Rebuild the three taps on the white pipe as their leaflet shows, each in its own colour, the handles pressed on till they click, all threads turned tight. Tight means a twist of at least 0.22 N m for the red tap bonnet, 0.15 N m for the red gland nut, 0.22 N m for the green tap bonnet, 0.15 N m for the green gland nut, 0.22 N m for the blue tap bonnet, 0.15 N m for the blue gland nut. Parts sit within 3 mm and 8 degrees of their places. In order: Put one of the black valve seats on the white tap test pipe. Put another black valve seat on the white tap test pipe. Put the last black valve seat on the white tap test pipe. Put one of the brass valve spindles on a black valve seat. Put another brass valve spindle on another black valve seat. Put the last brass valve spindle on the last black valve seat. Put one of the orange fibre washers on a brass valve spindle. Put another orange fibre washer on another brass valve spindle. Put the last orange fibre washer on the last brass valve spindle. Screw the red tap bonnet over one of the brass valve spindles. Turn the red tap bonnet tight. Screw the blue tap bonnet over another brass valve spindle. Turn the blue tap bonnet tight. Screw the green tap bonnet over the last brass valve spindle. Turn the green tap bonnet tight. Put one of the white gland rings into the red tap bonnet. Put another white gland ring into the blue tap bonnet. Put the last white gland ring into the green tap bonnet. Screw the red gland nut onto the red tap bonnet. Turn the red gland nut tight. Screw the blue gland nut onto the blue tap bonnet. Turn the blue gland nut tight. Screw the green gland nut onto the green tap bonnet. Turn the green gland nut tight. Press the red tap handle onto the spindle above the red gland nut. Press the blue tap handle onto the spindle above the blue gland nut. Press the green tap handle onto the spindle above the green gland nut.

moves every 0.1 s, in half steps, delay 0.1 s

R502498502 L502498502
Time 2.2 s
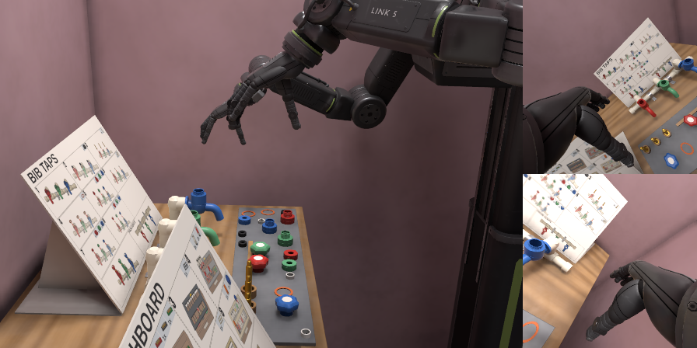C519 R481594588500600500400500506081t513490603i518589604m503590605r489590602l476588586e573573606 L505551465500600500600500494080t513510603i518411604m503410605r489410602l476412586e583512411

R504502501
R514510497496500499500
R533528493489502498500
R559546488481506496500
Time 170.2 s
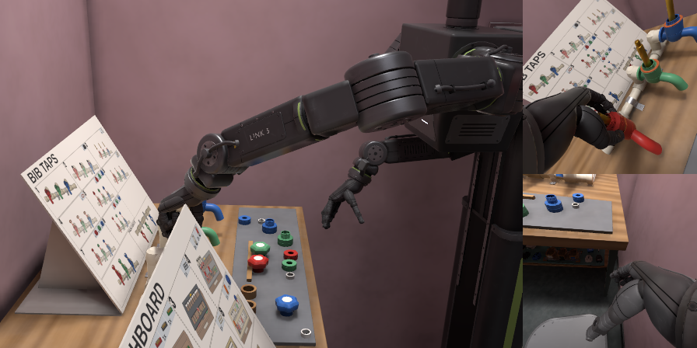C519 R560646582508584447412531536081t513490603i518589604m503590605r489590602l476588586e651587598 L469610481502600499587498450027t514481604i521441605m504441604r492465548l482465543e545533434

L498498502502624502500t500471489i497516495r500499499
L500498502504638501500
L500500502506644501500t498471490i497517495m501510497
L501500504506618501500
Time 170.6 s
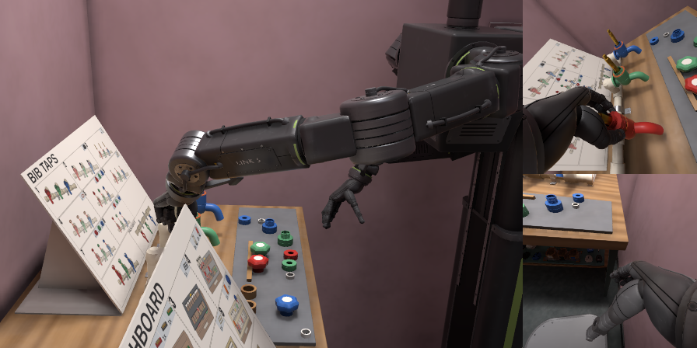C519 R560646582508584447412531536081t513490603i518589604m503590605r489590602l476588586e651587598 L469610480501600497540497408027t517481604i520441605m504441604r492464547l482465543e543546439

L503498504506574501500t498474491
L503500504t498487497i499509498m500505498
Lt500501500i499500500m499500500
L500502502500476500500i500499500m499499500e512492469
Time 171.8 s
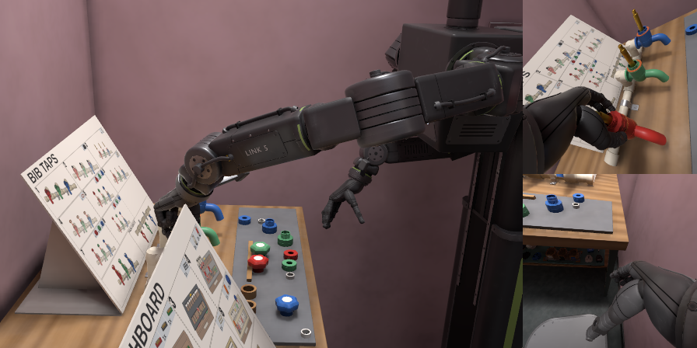C519 R560646582508584447412531536081t513490603i518589604m503590605r489590602l476588586e651587598 L468610480500600498578498438036t517485604i521435606m504438605r492464547l482465544e545536434

L502496502502402502500t498500500r500503503l501501502
L500496500501392504500t498499500m500499500r500501503l501501502
L498494500499378504500l501501502
L498494500499364504500t498496500i499506500r500500506l500500503
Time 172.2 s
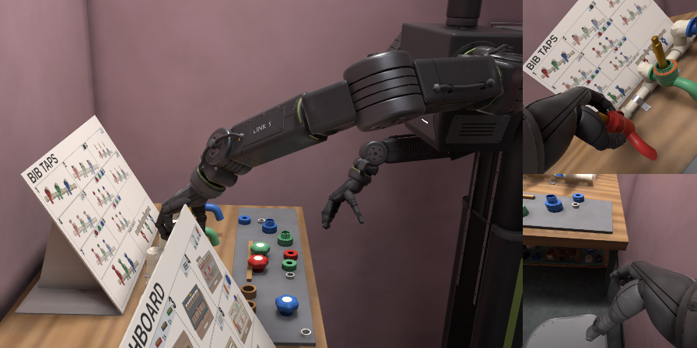C519 R560646582508584447412531536081t513490603i518589604m503590605r489590602l476588586e651587598 L469610481502600500599498486036t514485604i521436606m505437605r492466550l482467547e544532436

L498496500498354502500t499495500r500501505e448520576
Re498502500 L500498502498368502500t499500500i500507499e446502588
L502498502498410502500t501497500i500503499m500501500
L502496502496452501500t503485497i499507498m500506499r500500499l501500499
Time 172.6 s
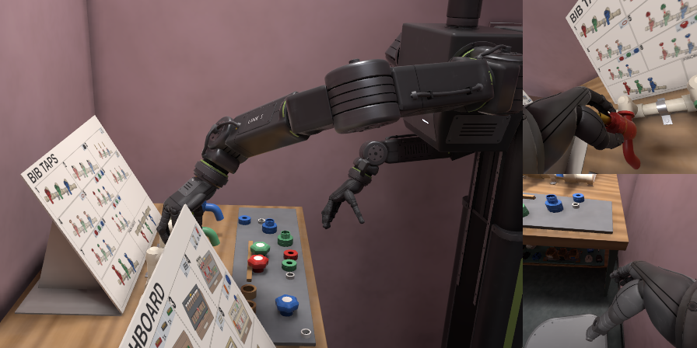C519 R560646582508584447412531536081t513490603i518589604m503590605r489590602l476588586e651587598 L469610480501600501581499558033t511484605i520441606m505437605r492466555l482467550e538536445

Lt504474493i498512497m500511497r500500497l501500498
L504496499t503480495i498510498m500508498
Lm500506498l501500498
L502498500500502500500t503478494i498512497m500508498r500500498l500500498
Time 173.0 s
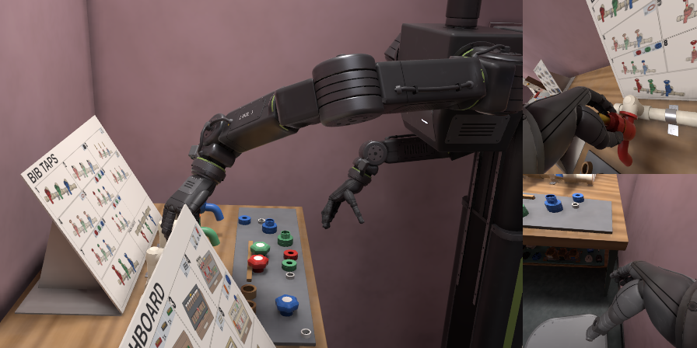C519 R560646582508584447412531536081t513490603i518589604m503590605r489590602l476588586e651587598 L469610481500600500568500574028t512482604i520442605m505440605r492466553l482467548e535535450

L502498500500538500500r500500498
L502498498500584500500r500500498l500500498e530486445
L502498498502622500500t502477493i498512496m500508497r500500498
L502498500502640500500t502474491i498513496m500509496r500500498l500499498e548482425
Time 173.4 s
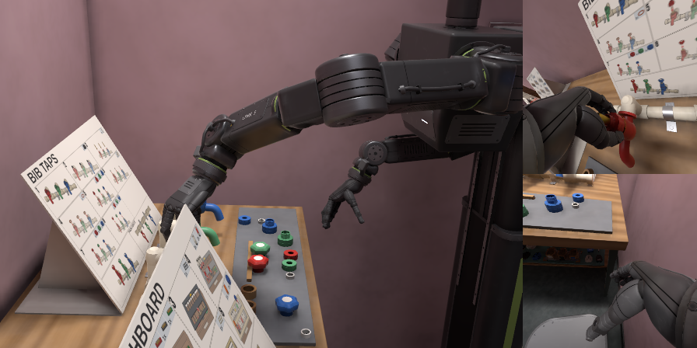C519 R560646582508584447412531536081t513490603i518589604m503590605r489590602l476588586e651587598 L468610481500600500579500561028t513482604i520442606m505440605r492466551l482467546e537534447

L502498500502634500500t502471489i498515495m500510496r500500498
L502498500500622502500r500499498l500499498e527478464
L502496500500610502500t501472490
L500496500500600502500l500499499e513508483
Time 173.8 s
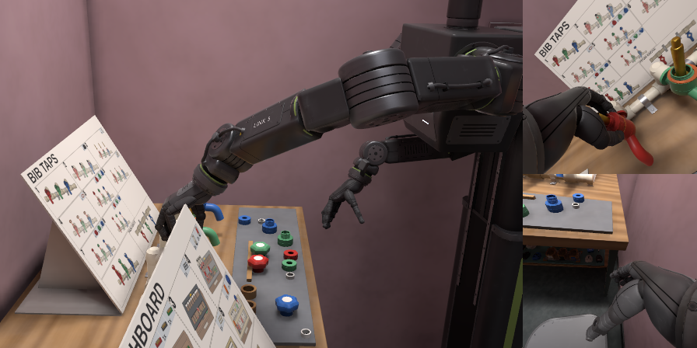C519 R560646582508584447412531536081t513490603i518589604m503590605r489590602l476588586e651587598 L469610481502600500600498492027t514481604i520442605m504441604r492466549l482466544e543531437

L498496498502594502500
L498496498503590504500r499499499
L498496498502600502500
L498496500502618502500
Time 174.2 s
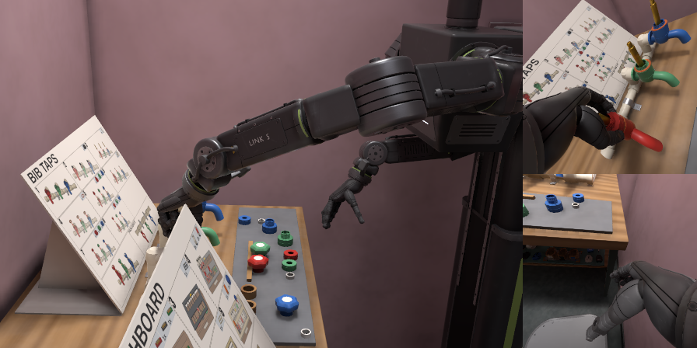C519 R560646582508584447412531536081t513490603i518589604m503590605r489590602l476588586e651587598 L469610481501600498581498441028t514481604i520442605m505441604r492465548l482465543e545535434

L498496500504634499500t498472490r500499499e459572569
L498496500506640499500
L498496502506626501500
L501496504506584501500
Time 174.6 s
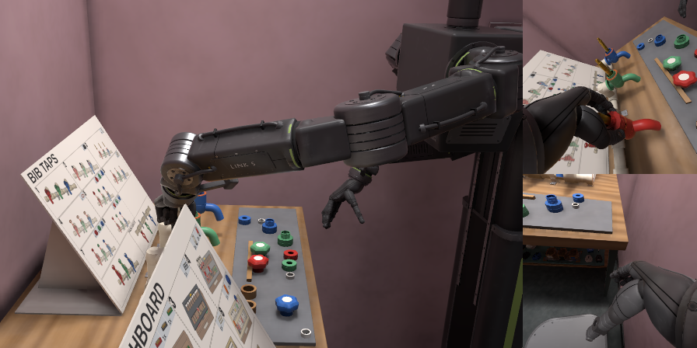C519 R560646582508584447412531536081t513490603i518589604m503590605r489590602l476588586e651587598 L469610480501600497525497403028t516481604i521441605m505441604r491464547l482465543e541548442

Lt497483495i498511497m500506498
Lt499497500i500502500m500501500
L498498502500488500500t500501500i500499500m500499500
L498498502498446500500t500501500i500498500m500499500e529486431
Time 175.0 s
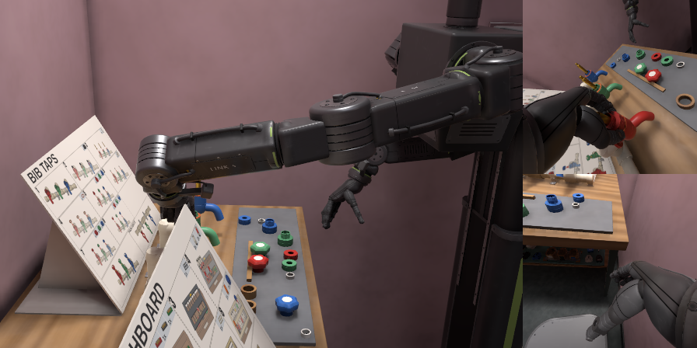C519 R560646582508584447412531536081t513490603i518589604m503590605r489590602l476588586e651587598 L469610481500600500489500401029t516482604i521440605m505440605r492464547l482465543e535550454

L500498500500406500500t500501500i500498500m500498500
L502498500500374500500t499502500i500498500m500497500
L506498501502364502500i500498500m500498500e555438406
L507494505505374503500i500498500m500501500
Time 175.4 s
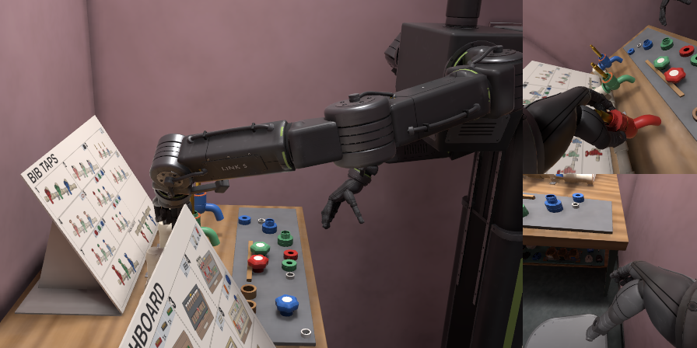C519 R560646582508584447412531536081t513490603i518589604m503590605r489590602l476588586e651587598 L468611480501600497530497405034t516484605i521437606m505438605r492464547l482465543e541547441

L507496505505390505500t499502500i499500500m500501500r500500501l500500501
L507496505505402503500t499501500l500500502e498422500
L507498505504406501500t499500500e498458502
L505498503504402501500t498499500m500499501r500502505l501502504e501510496
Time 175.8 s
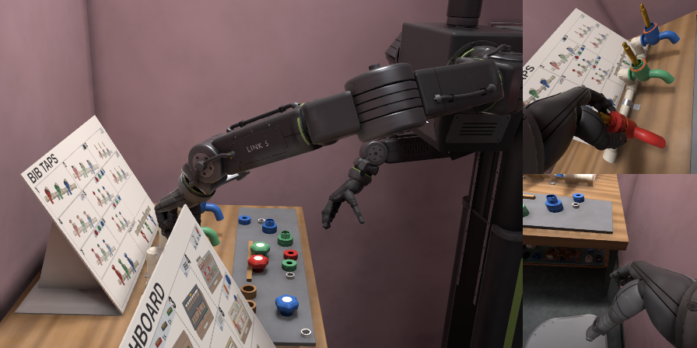C519 R560646582508584447412531536081t513490603i518589604m503590605r489590602l476588586e651587598 L468610480501600498583498444036t515486605i520436606m505438605r492464548l482465544e545534435

L500496502500394502500r500501503l500501503
L498494498499378504500l500501502
L496494499499364504500t499497500i500504500m501500500r500501505l500501503e465522548
L498496500499356504500t499495500i500506500l501501503e449512573
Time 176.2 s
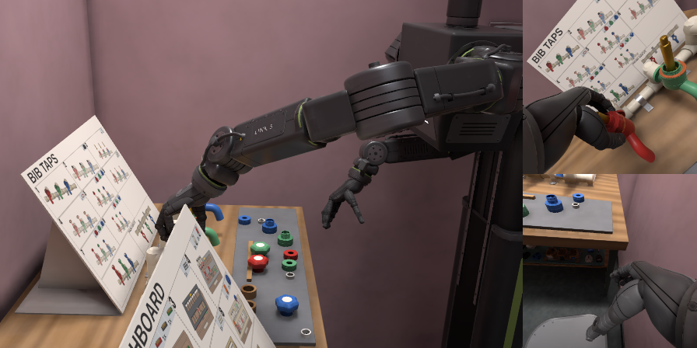C519 R560646582508584447412531536081t513490603i518589604m503590605r489590602l476588586e651586598 L469611481502600500600498497036t513485605i520437606m505437606r492465551l482466547e544536435

L500496502498358502500t499495500i500506500e441494593
L502496502496396503500t500499500i500502500m500501500
Lt502488497i499506498m499506498r500499499l500500499e471488551
Lt504477493i498511496m499511496r500500497l500500498
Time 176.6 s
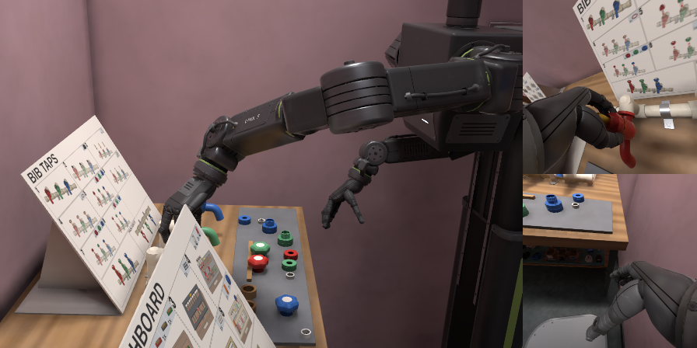C519 R560646582508584447412531536081t513490603i518589604m503590605r489590602l476588586e651587598 L468610481500600501575499566032t511484605i521441606m506437606r492467556l482467550e537536447

Lt505470489i498515495m499514495
Lt504475492i498514496m500511496l501500498
Lt503479494i498512497m500509498r500500498l501499498
L502496498500524500500t503475492i497514496m500511497r500500498
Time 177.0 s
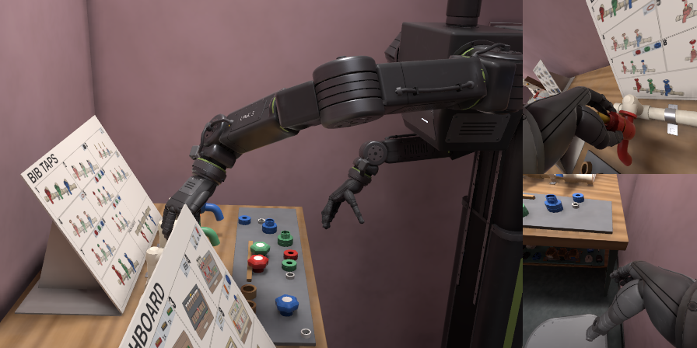C519 R560646582508584447412531536081t513490603i518589604m503590605r489590602l476588586e651586598 L469610481500600500568500573028t513481604i521441605m505440604r492467553l482467548e535535450

L500496498500568500500t503477492i498513496m500510497r500500498l500500498
L500498498500610500500t502479494i498512497m500509497r500500498l500500498e541482431
L500498498500636500500t502476492i498513497m501509497r500500498
L502496500500638500500t502472490i498514496m501510496r500500498l500500498
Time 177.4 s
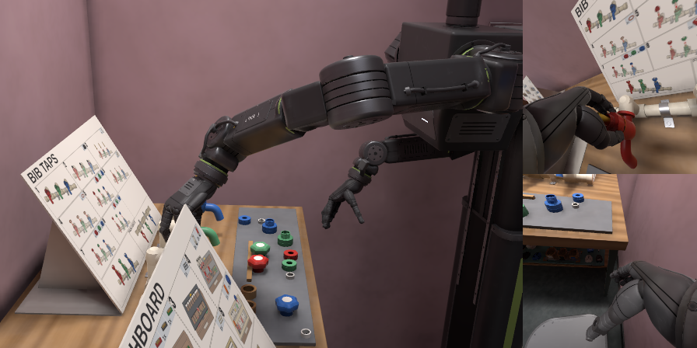C519 R560646582508584447412531536081t513490603i518589604m503590605r489590602l476588586e651586598 L469610481500600500586500551028t514482604i520442605m504441605r492467551l482467546e538534444

L502496500502626500500t502471490r500499498e534482455
L502498500502614502500l500499498
L500496500502602502500t501472490i498515495m500511496
L498496500503596504500
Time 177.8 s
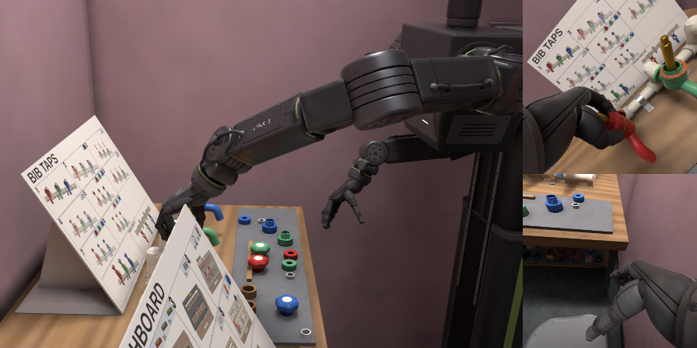C519 R560646582508584447412531536081t513490603i518589604m503590605r489590602l476588586e651587598 L469611481502600499599498489028t514481604i521441605m505440604r492466549l482467544e544531436

L496496501503592504500r499499499l500499500
L496496501503596504500
L498496500502612502500
L498496502504630501500
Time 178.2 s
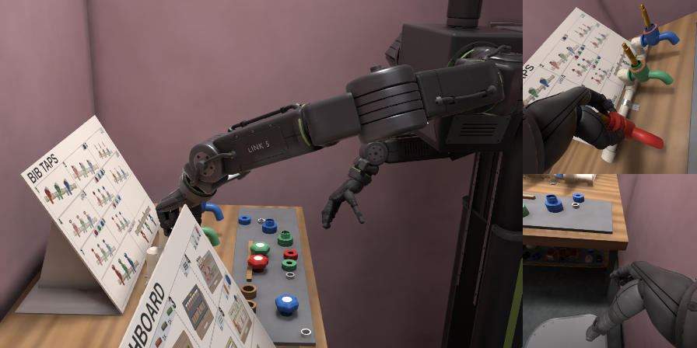C519 R560646582508584447412531536081t513490603i518589604m503590605r489590602l476588586e651587598 L469610481501600498575498434028t515482604i521442605m505441604r491465548l482465543e545538434

L498496502504640501500t498471490m500510497r500499499
L499496504506634501500
L501496504506596501500
L501496506504554499500t497479494i497513497m500508498
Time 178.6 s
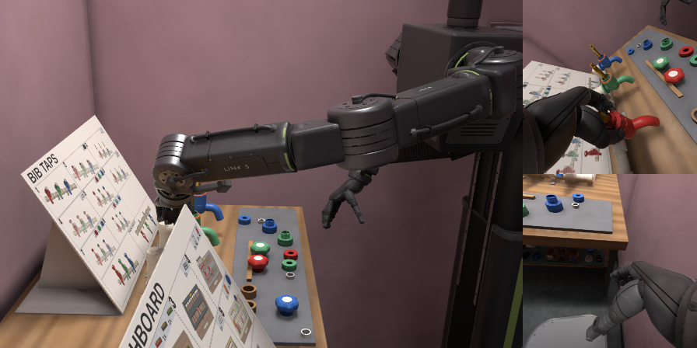C519 R560646582508584447412531536081t513490603i518589604m503590605r489590602l476588586e651587598 L468610480500600498512498401027t517480604i522440605m506440605r491464547l482465543e539549446

L501496504502522500500t499493498i499505499m500503499
L501498504500500500500t500501500i500499500m500500499
L500498502500460500500t500501500m500499500e525486442
L500498502500416500500t500501500i500498500m500498500
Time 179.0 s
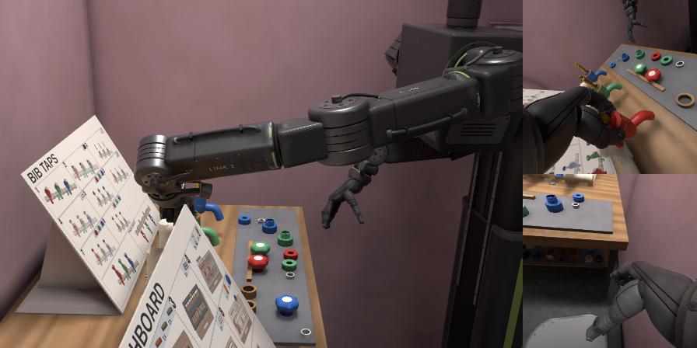C519 R560646582508584447412531536081t513490603i518589604m503590605r489590602l476588586e651587598 L468610481500600500489500401030t517482604i522440605m506440605r491464547l482465543e535551455

L502498500500380500500t499501500i500498500m500497500
L506498499502362502500t499502500i500497500e564444391
L507494503505370503500i500498500m500500499
Re498500500 L507494507505386505500m500501500r500501501l500500501e518406470
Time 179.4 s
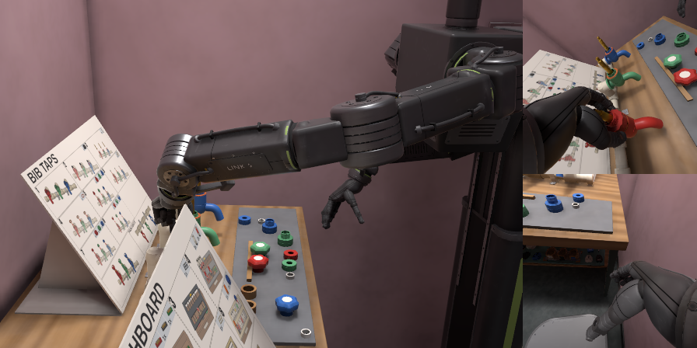C519 R560646582508584447412531536081t513490603i518589604m503590605r489590602l476588586e651587598 L468611480501600497543497410035t516485605i522437605m506437605r491464547l482465543e543546439

L507496507505402503500t498500500i499501500m500500501r500500503l500502502e498406500
L507498503504410501500r500501503l500501502e492426512
L505498503504408501500r500500503e499472504
L502498502502404502500l501500501
